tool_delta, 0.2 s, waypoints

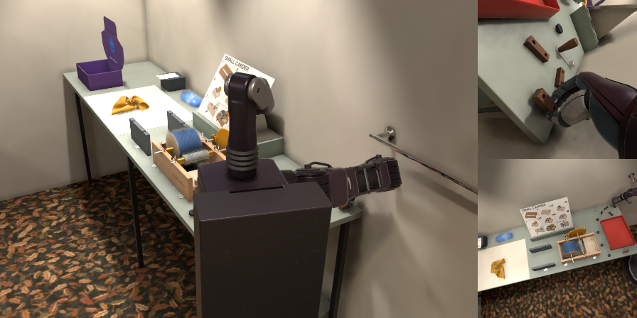R 400 941 1463, 27 95 18, -57 0 82, 13, tips 12 25 105, 20 50 105, 5 51 105, -8 33 51, -18 33 46. Base. Camera 963, 1 47 88, 100 -1 0

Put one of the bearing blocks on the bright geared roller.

R511498472495500485487t502515495i499493497m499494497r500500499l500500499 B500500500
